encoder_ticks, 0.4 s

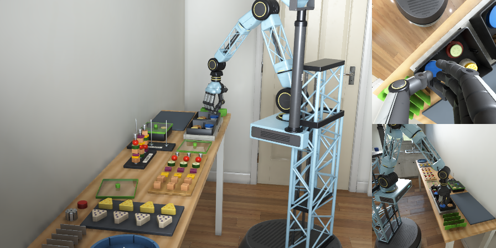R joints 5 18 1 123 2 38 -79, 584 -21 970, 1 3 -100, 28 96 4, 7, tips 0 -14 174, 30 13 178, 0 16 177, -30 13 178. Torso joints 476. Base. Camera -1100 2314 1688, 61 -75 -27, -77 -63 0
2099,2256,2063,3443,2076,2486,1150,7,0,-14,174,30,13,178,0,16,177,-30,13,178,476,0,0,2048

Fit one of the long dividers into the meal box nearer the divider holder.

2100,2256,2063,3441,2077,2488,1150,4,0,-15,175,30,12,178,0,12,178,-30,12,178,477,0,0,2048
